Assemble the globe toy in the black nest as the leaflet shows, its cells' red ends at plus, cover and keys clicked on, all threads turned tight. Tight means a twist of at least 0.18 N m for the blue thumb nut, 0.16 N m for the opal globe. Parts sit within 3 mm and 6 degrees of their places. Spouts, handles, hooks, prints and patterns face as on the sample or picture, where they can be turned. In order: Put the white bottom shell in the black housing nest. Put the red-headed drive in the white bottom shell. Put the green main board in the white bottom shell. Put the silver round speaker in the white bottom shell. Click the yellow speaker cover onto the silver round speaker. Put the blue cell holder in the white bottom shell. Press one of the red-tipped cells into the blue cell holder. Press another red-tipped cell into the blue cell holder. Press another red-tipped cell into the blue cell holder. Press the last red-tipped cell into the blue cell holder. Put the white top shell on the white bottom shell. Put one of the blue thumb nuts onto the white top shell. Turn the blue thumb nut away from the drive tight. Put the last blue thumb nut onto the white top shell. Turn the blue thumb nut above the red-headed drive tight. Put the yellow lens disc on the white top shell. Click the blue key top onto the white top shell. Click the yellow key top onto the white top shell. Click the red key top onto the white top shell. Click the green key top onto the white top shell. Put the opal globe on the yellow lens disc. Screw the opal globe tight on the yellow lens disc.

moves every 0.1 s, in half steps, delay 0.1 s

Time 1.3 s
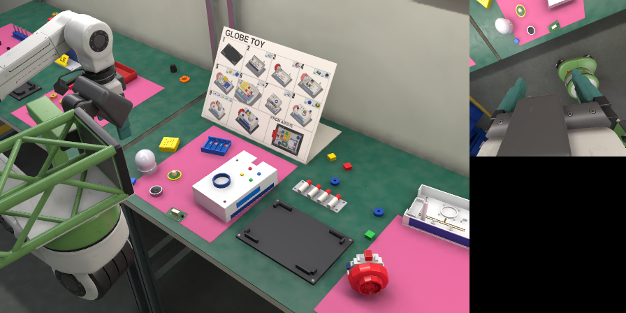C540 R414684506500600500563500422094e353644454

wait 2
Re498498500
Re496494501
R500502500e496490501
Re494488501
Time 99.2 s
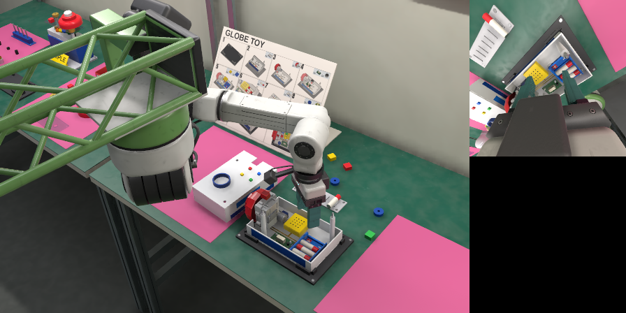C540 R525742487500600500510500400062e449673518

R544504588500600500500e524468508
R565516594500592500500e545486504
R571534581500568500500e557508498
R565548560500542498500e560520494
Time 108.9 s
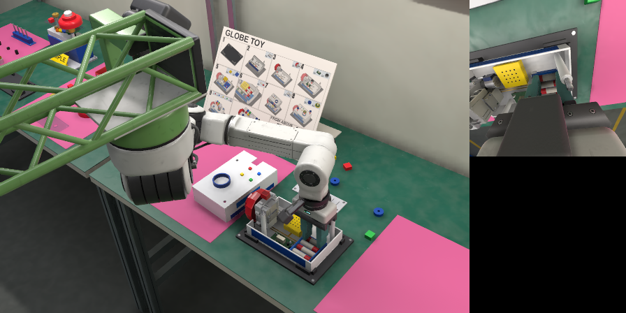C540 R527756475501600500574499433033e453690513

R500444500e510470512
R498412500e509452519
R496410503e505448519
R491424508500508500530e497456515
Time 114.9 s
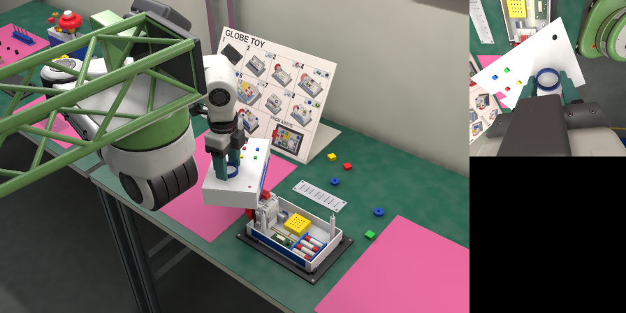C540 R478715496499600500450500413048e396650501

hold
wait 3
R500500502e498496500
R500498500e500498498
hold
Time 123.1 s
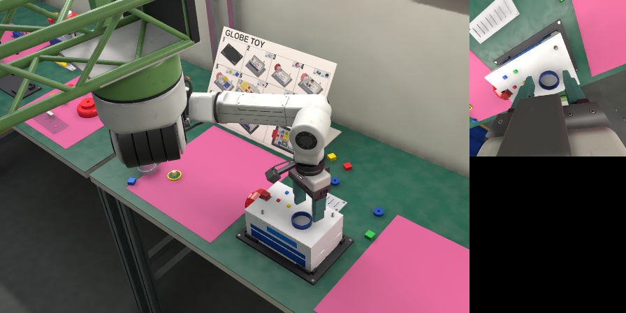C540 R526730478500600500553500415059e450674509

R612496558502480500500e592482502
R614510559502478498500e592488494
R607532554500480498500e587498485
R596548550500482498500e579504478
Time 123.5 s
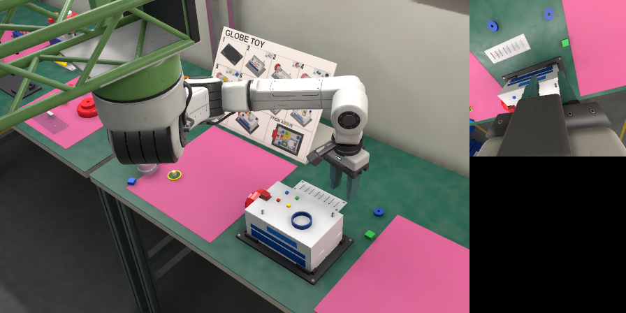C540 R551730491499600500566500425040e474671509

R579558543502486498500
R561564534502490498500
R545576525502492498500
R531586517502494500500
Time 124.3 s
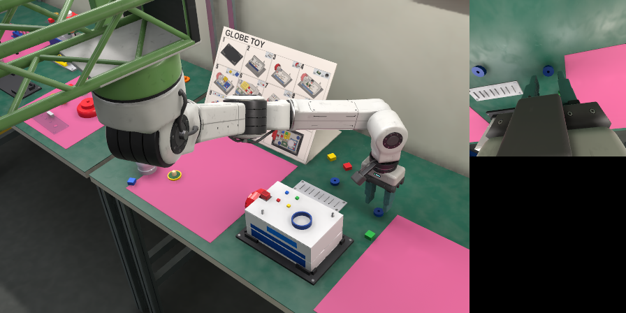C540 R571756501499600500575500433040e491678498

hold
hold
hold
hold
R498500500500498500500
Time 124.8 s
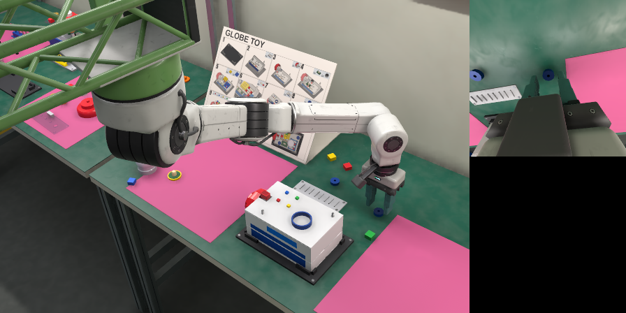C540 R571757501500600500574500433040e491678498

hold
R500498500
hold
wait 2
R502508498e504498501
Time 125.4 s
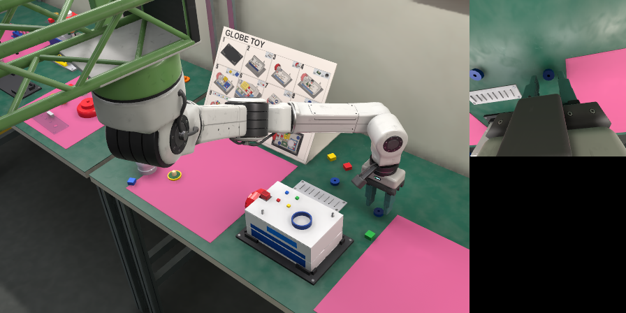C540 R571757501500600500575500434040e491678498

R504518497e506500497
R502524498
R500526500
R500518500
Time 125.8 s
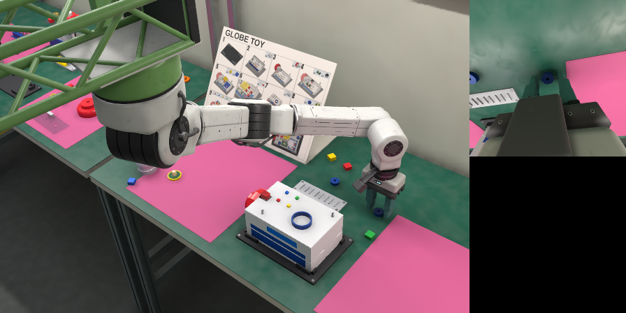C540 R572762501500600500575500434040e493679496

hold
hold
R500498500500500498472
hold
R500500500500500500500
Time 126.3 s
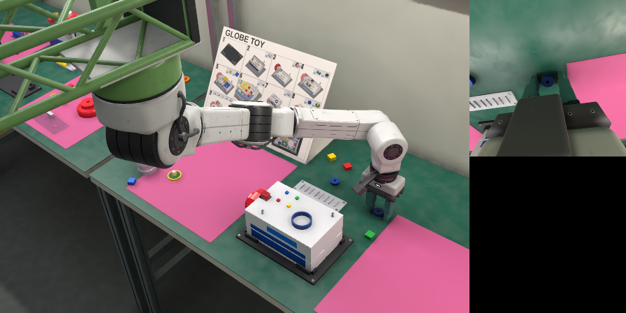C540 R572762501500600500575500434040e492679496

hold
hold
hold
hold
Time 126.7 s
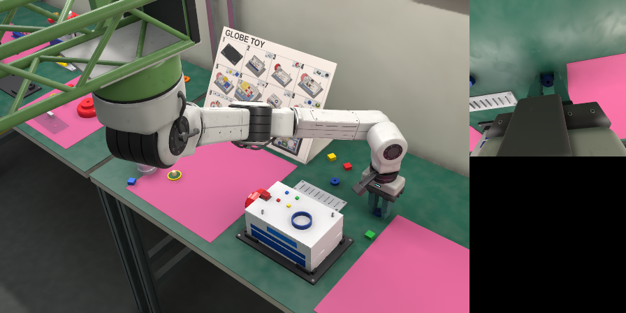C540 R572763501500600500575500434025e493679496

hold
R500480500
R500458500
R500426500
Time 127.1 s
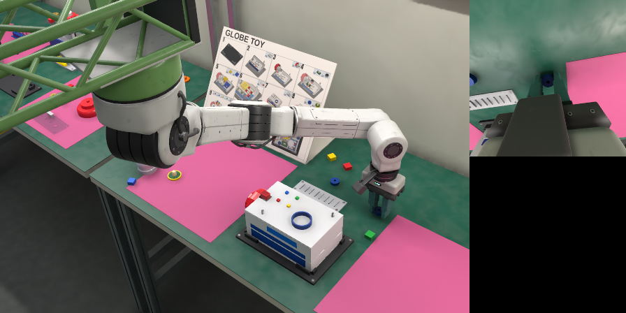C540 R572758501500600500575500434025e492678497

R500404498e487462531
R500392500e489454532
R496396499500498500500e491458528
R486416492500486500500e486470523
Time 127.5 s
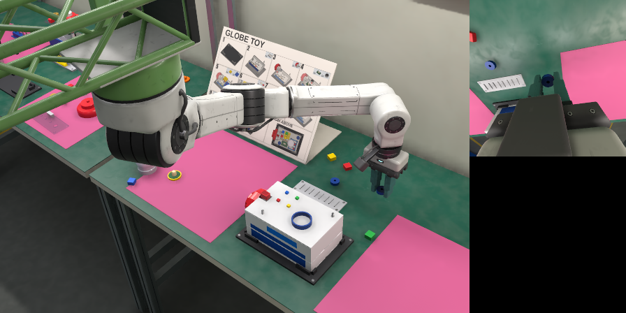C540 R572738501501600500575500434025e489670504

R475440482498468500500
R458462469498442502500
R442474459500422502500
R435484455500412500500e443536500
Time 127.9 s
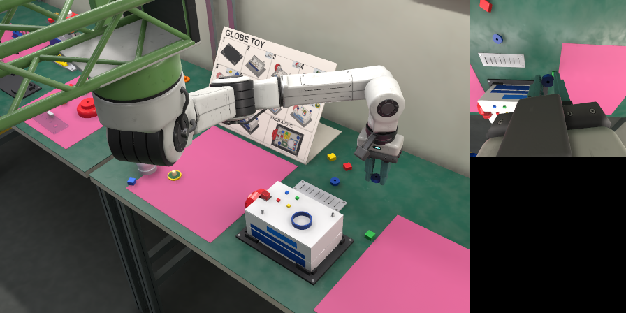C540 R565729496500600500591500459025e484669506

R433492455500410500500e444542494
R433500455498410500500e447548485
R435506453498410500500e447540487
R435512455500410500500e448524495
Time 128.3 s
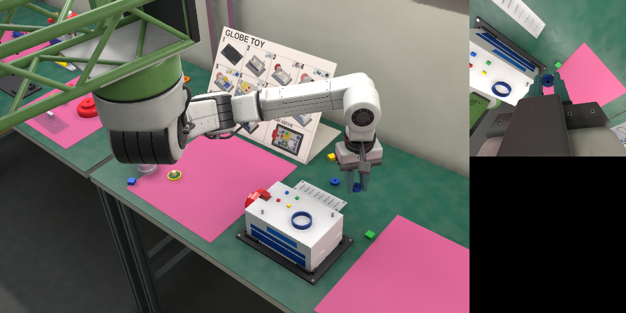C540 R549728486501600500595499530025e469680504

R437520456500414502500e451516498
R449528464498432500500e457524489
R465530476498454500500
R483520487500476500500
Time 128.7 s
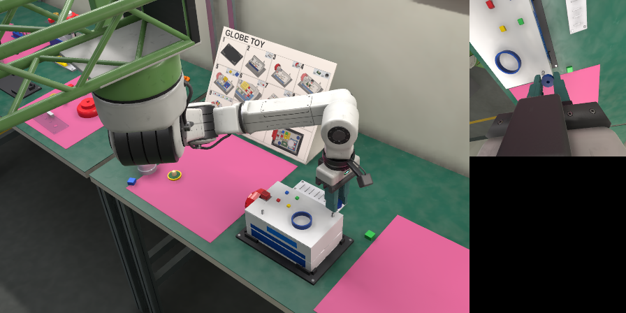C540 R539733478501600500570500572025e460685502

hold
R500500500500498500500
hold
hold
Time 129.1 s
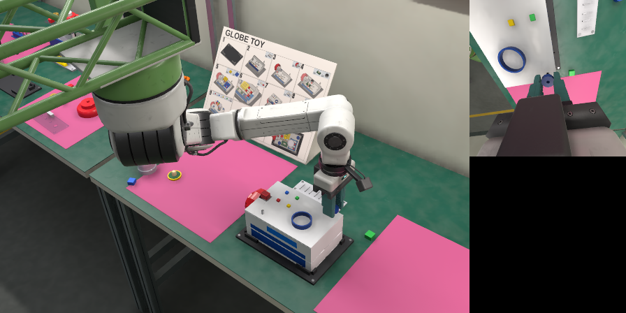C540 R538734478500600500567500575025e459686501

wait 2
R500502500500486502500
R498504500500472502500
R498506500500468500500
R498508500500470500500
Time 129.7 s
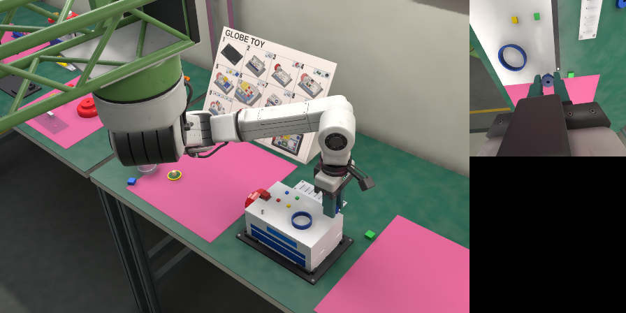C540 R538734478499600500559500581025e460688500

R500514500500482500500
R500518500e497504496
R500514500
hold
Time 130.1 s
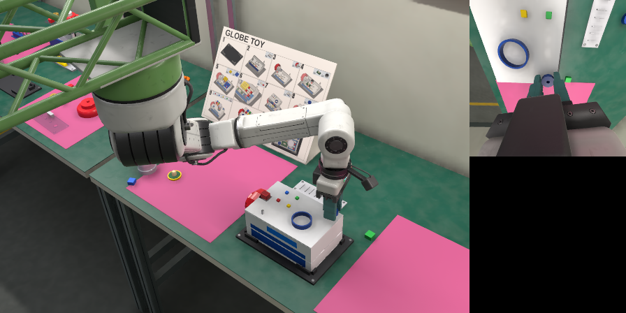C540 R538737478500600500547500588025e459690498

hold
R500502500500522500500
R500502500500548500500
R500502500500578500500e505462530
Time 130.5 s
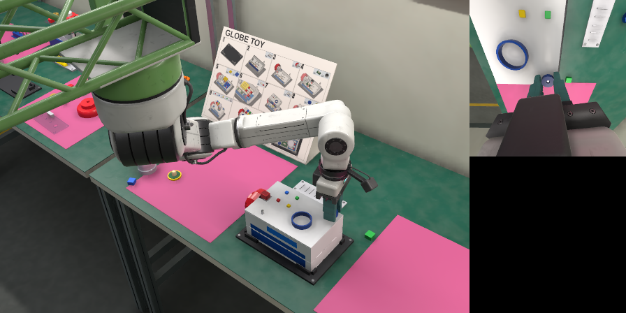C540 R538737478500600500552500586025e459690498

R500502500500600500500
R500502500500612500500
R500502500500616500500e510448533
R500502500500616500500
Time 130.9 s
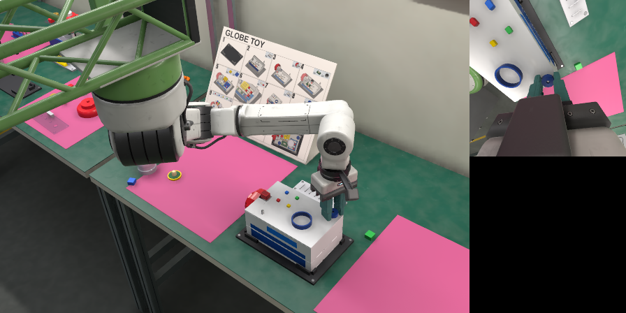C540 R538738478500600500596500527025e460679506

R498502500500614500500
R498502500500614500500e518452523
R498502500500614502500
R498502500500614502500
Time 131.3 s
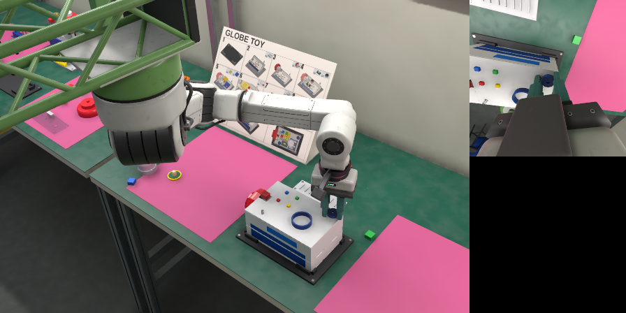C540 R538738478500600500586500448025e463669511

R498502500500614500500e517454517
R498502500500614500500
R498502500500614502500
R498502500500614502500e518462511
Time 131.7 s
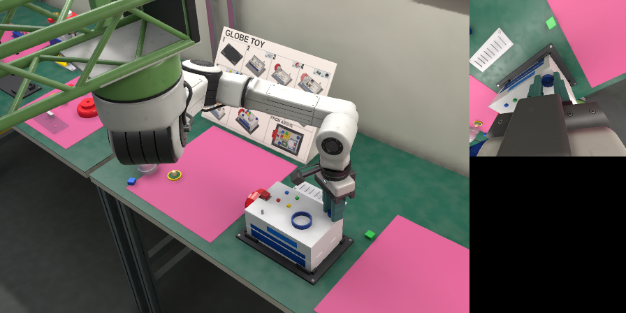C540 R538738478500600500531500405025e466662514

R498502500500614500500
R498502500500614500500e518460509
R498502500500616500500
R498502500500616500500
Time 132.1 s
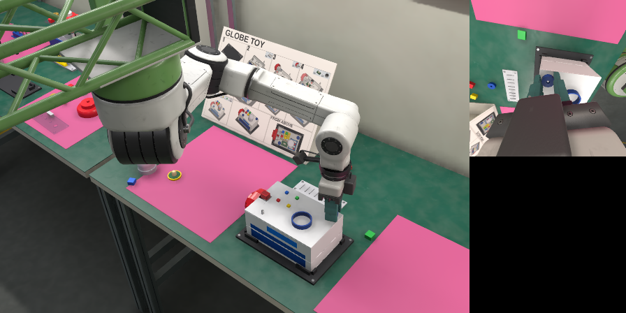C540 R538738478500600500444500417025e470652516

R498502500500614500500e517466505
R498502500500614500500
R498502500502614500500
R498502500502614500500
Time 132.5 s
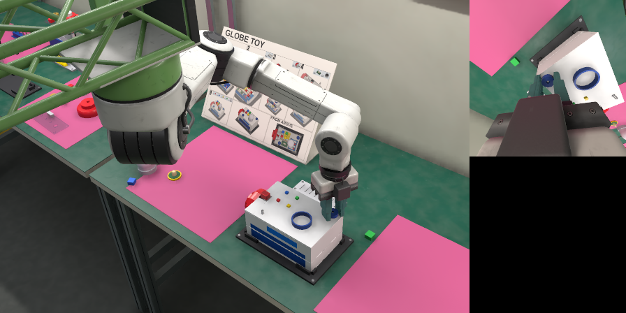C540 R538738478500600499403500474025e473648517

R498502500500614500500e516470501
R498502500500614500500
R498502500500614500500
R498502500500614500500
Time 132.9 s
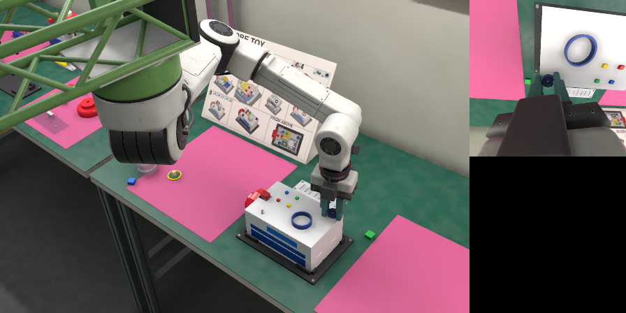C540 R538738478500600500415500552025e476642517

R500502500500610500500e514476500
R500502500500588500500
R500502500500560500510
R500502500500532500500
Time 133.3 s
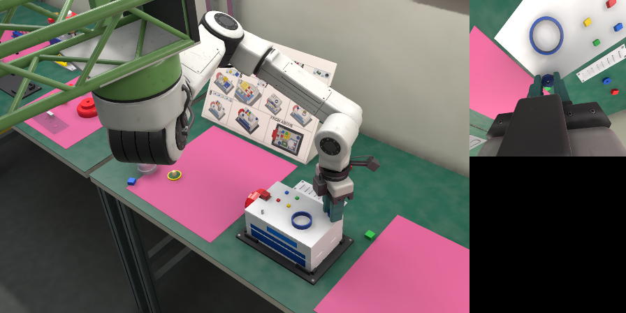C540 R538738478500600500477500597025e479637517

hold
hold
hold
hold
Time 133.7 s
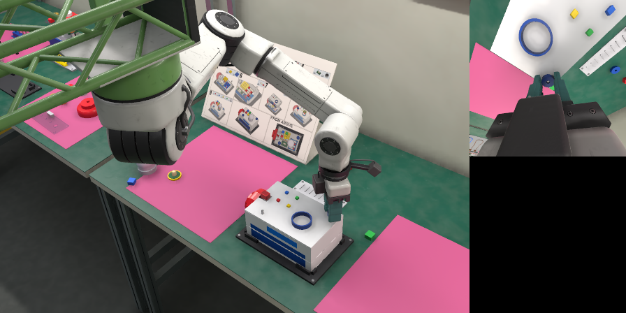C540 R538738478500600500486500599031e479637517

R500498500500496500500
R500498500500476500500
R500500500500452500500
R500500500500422500500e492510501
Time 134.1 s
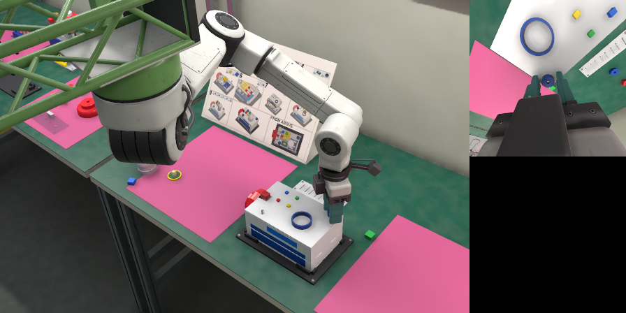C540 R538738478500600500479500598035e479638517

R500500500500400500500
R500500498502388500500
R500500498502384500500e488524500
R500498500500384500500
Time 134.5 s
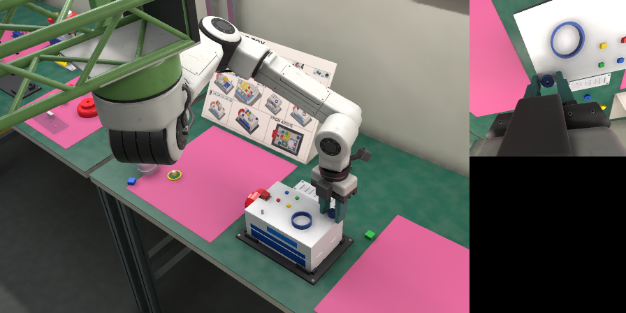C540 R538738478500600500424500565035e476642517

R500498500500386500500e487526498
R500500500500386500500
R500500500500386500500e486524498
R500500500500384500500
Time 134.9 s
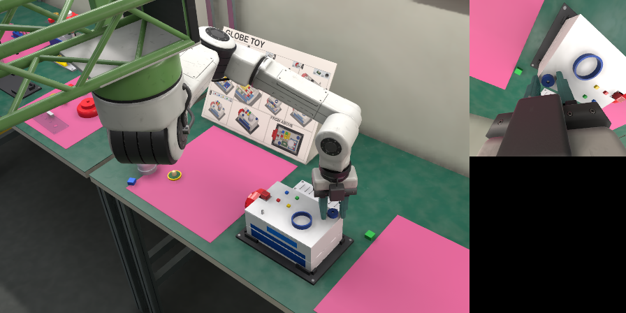C540 R538738478500600500401500487035e473647517

R500500500502384500500
R500500500502384500500e487532494
R500498500500386500500
R500498500500386500500e484532493
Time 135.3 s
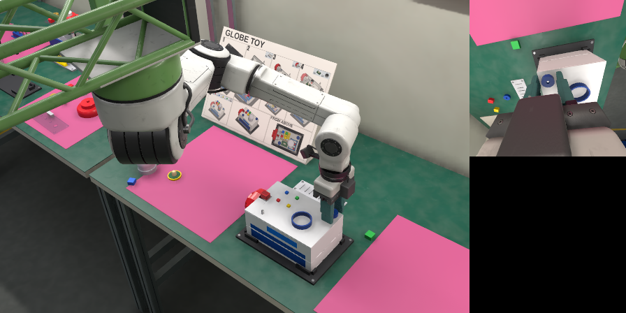C540 R538738478500600500451500413035e469655516

R500500500500384500500
R500500500500384500500e484536491
R500500500500384500500
R498500500500386500500
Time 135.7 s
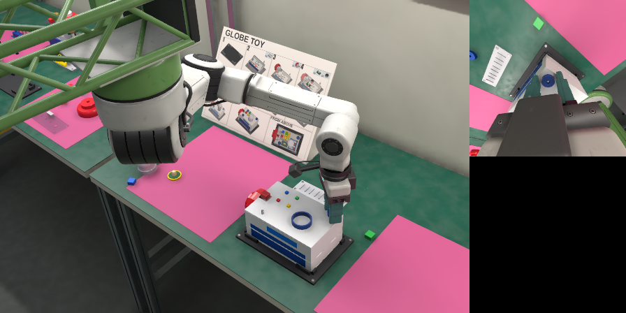C540 R538738478500600500522500402035e466661514

R500500498500386500500e485542484
R500500500500386500500
R500498500502390500500
R498498498502412500500e491532483
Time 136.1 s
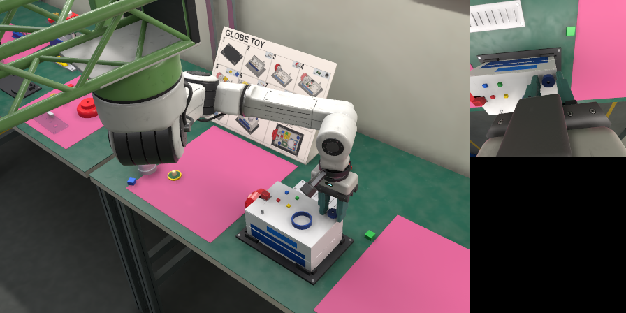C540 R538738478500600500586500450035e463670511

R500500498500440500478
R500500500500470500500
R500500500500490500500
hold
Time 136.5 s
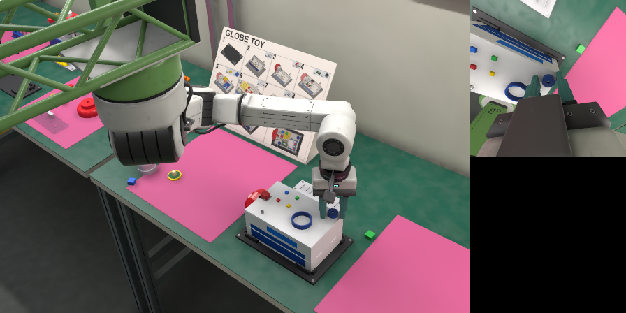C540 R538738478500600500600500495035e461675508

R500500500
hold
hold
hold
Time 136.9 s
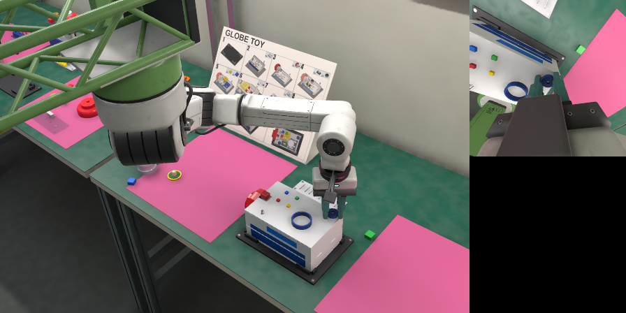C540 R538738478500600500600500495023e461675508

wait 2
R500500500500524500500
R500500500500552500500
R500500500500582500500e511464518
R500500500500604500500
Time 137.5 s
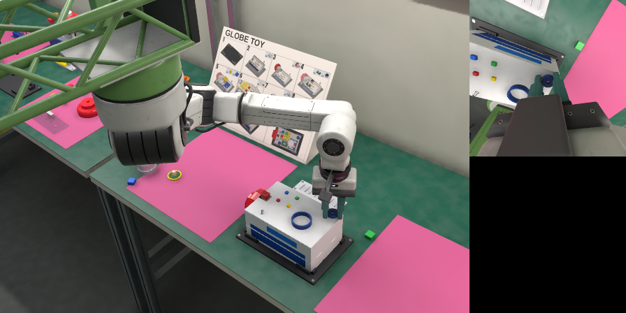C540 R538738478500600500596500471023e463671510

R500500500500616500500e514450522
R498500500500618500500
R498500500500618500500
R498500500500618502500e520458513
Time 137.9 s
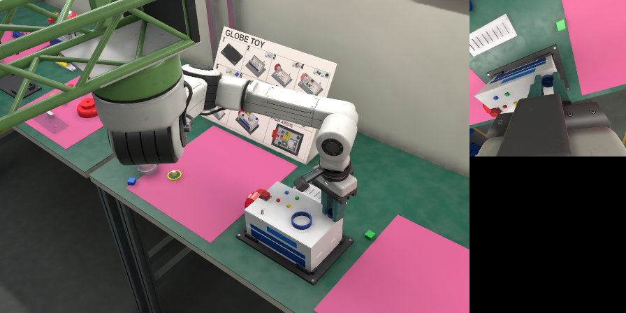C540 R538738478500600500553500415023e465664513

R498500500500618502500
R498500500500620500500e518456511
R498500500500620500500
R498500500500618502500
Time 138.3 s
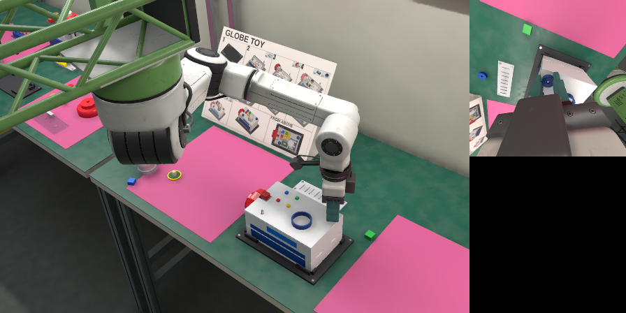C540 R538738478500600500460500408023e470654516

R498500500500618502500
R498500500500620500500e517464505
R498500502500620500500
R498500502500618500500
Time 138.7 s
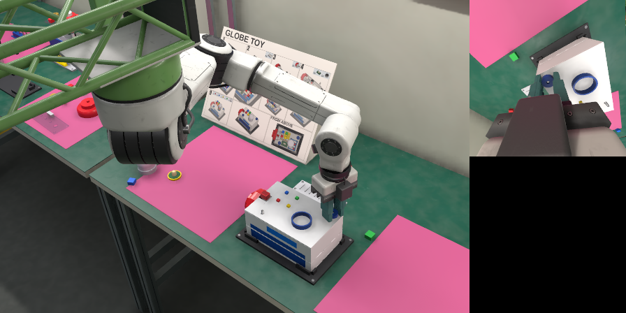C540 R538738478500600500405500470023e473647517

R498500502500618500500e516470501
R500500500500618500500
R500500500500618500500
R500500500500620500500e516476499
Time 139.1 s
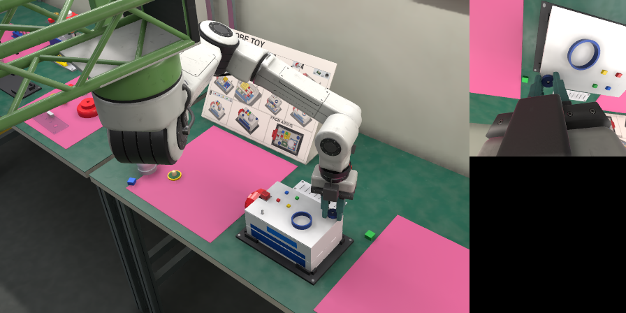C540 R538738478500600500414500551023e476642517

R498500502500620500500
R498500500500614500500
R500500500500590500500e514482498
R500500500500562500511
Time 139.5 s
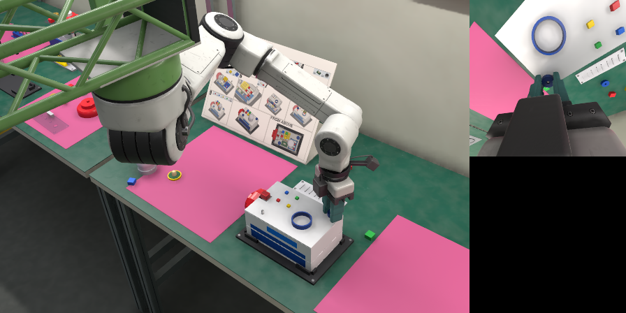C540 R538738478500600500479500598023e479637517

R500500500500532500500
hold
hold
hold
